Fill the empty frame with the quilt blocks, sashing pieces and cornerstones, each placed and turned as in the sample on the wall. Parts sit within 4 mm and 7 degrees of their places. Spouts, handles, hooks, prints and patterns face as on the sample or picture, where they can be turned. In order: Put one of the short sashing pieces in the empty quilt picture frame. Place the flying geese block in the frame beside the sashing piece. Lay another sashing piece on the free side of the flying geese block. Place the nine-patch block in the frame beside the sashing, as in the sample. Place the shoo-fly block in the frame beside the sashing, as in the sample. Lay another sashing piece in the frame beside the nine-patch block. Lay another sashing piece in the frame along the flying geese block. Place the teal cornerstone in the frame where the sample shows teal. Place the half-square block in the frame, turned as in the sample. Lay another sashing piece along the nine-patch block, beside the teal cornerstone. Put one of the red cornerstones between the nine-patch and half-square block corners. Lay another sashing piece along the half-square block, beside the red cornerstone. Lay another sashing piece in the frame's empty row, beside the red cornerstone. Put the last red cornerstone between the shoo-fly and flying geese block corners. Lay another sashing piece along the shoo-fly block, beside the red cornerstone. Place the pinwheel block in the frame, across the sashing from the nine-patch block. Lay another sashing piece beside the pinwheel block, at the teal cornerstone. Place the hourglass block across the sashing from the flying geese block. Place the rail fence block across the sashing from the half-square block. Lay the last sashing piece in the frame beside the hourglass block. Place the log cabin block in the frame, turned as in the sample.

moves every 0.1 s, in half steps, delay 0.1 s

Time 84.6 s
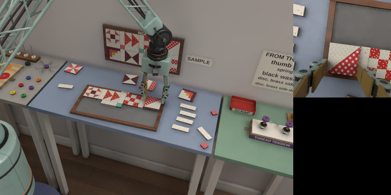C542 R519731510500600500403500525075e446559478

R500504500500502500510
R500502500500502500507
hold
hold
R500498500
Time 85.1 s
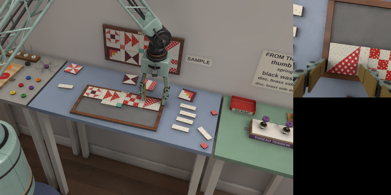C542 R518732510500600500403500526085e446559478

R500488500
R502476500500500500506
R514468499
R534470494500502500500
R569476488500504500500
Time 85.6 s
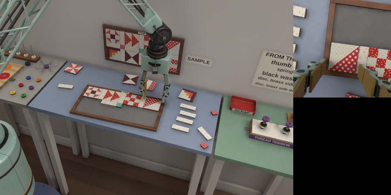C542 R519727510500600500403500526082e444557477

R597484486500504500500
R613494485500506500500
R615498483500506500500
R609506483500506498500
R599514484500506496500
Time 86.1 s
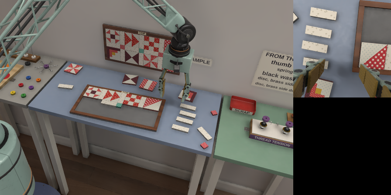C542 R543723506499600500405499530088e456567474

R573522489
R547526493500502496500
R522518497
R508508501
hold
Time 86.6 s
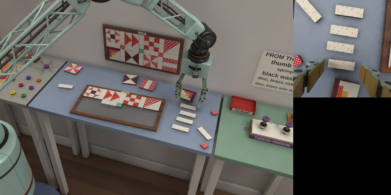C542 R560728504498600500406498533088e468578473

R498500500
R500504500
R500520500
R498538500
R498538500
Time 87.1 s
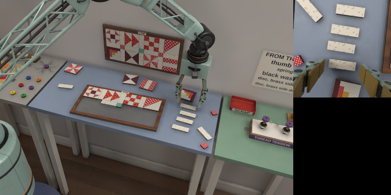C542 R560729504500600500406500533088e468578473

R498524500
R500510500
hold
hold
R500498500500500500483
R500500500
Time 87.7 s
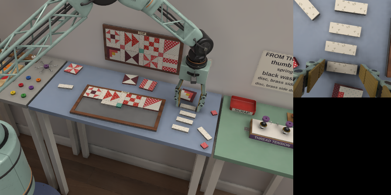C542 R560735504500600500406500533088e469581474

hold
hold
hold
hold
R500494500
R500482500500500500495
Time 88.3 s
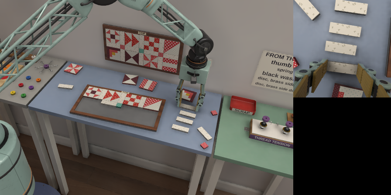C542 R560735504500600500406500533075e469581474

R492470499
R480464499
R454466497500498500500
R424468493
R402474492500498500500
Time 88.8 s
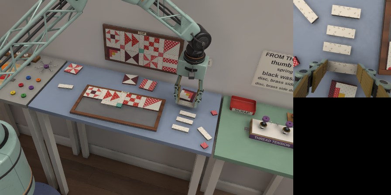C542 R555728503500600500405500532075e464574473

R396476491500496502500
R396482491
R398488489498496506500
R398492491
R398496491500496506500
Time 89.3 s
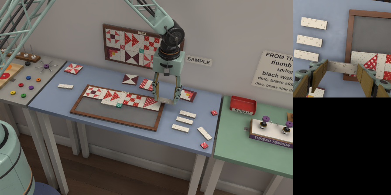C542 R529722501502600501404502529075e446557471

R398500491
R398502491500496504500
R400506492
R406508492498496504500
R424512493
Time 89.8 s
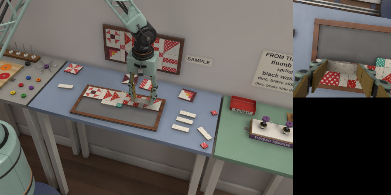C542 R502722499503600501404502527075e432546470

R446516495500498506500
R472514498
hold
hold
R502500500
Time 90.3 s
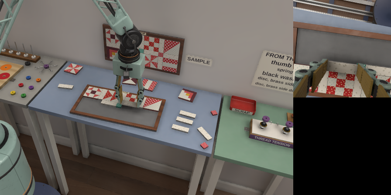C542 R490725498500600500403500525075e428544470

hold
R500508500
R500524500
R500530502
R498524502
